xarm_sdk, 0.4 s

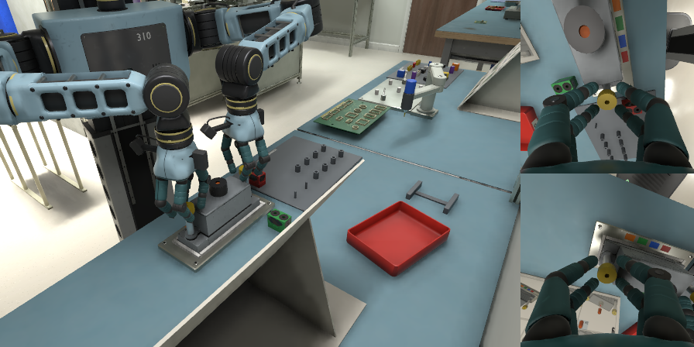R 490 -71 107, 0 0 -100, -54 84 0, 24, tips 19 -20 131, 19 20 131, -19 20 131, -19 -21 131. L 447 89 106, 0 0 -100, -100 -1 0, 23, tips 19 19 131, 19 -19 131, -19 -19 131, -19 19 131. Base. Camera 997 -270 508, -68 50 -53, 60 80 -2
right.set_servo_cartesian([489.7, -71.3, 107.1, 179.9, -0.1, -147.1])
right.set_gripper_position(180)
right.move_thumb(18.7, -19.8, 131.1)
right.move_index(18.6, 20.0, 131.5)
right.move_middle(-18.6, 19.9, 131.4)
right.move_ring(-18.6, -20.6, 131.5)
left.set_servo_cartesian([447.3, 89.1, 106.5, 180.0, -0.1, -89.7])
left.set_gripper_position(172)
left.move_thumb(18.6, 19.5, 131.1)
left.move_index(18.6, -19.4, 130.8)
left.move_middle(-18.6, -19.4, 130.8)
left.move_ring(-18.6, 19.2, 131.0)
base.move(0.0, 0.0, 0.0)

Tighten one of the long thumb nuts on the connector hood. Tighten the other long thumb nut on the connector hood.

right.set_servo_cartesian([490.0, -71.0, 107.5, 179.9, -0.1, -86.3])
right.set_gripper_position(168)
right.move_thumb(18.7, -19.7, 131.0)
right.move_index(18.6, 19.0, 131.4)
right.move_middle(-18.6, 19.8, 131.1)
right.move_ring(-18.6, -19.6, 131.2)
left.set_servo_cartesian([447.0, 89.4, 107.0, 179.8, 0.0, -28.9])
left.set_gripper_position(169)
left.move_thumb(19.0, 19.2, 131.2)
left.move_index(18.6, -18.9, 130.9)
left.move_middle(-18.6, -19.7, 130.9)
left.move_ring(-18.6, 19.0, 131.1)
base.move(0.2, -0.1, 0.0)
